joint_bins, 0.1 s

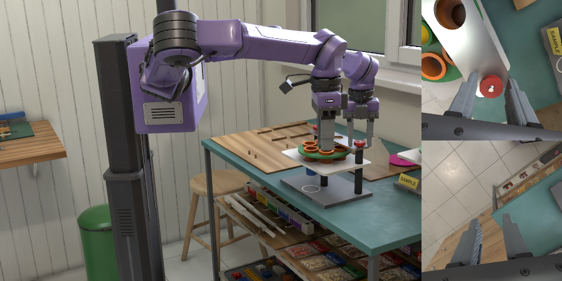R joints 156 61 23 111 -39 -93 54, 455 -355 266, 0 0 -100, -6 100 0, 32. L joints 98 -12 65 42 -37 -94 -20, 583 -73 173, 0 0 -100, 99 -14 0, 41. Torso joints 724. Base. Camera 324 -1486 634, -11 95 -30, 99 10 -7

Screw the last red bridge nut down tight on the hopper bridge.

128 128 128 128 128 128 128 86 127 128 128 127 128 128 128 110 128 128 128 128
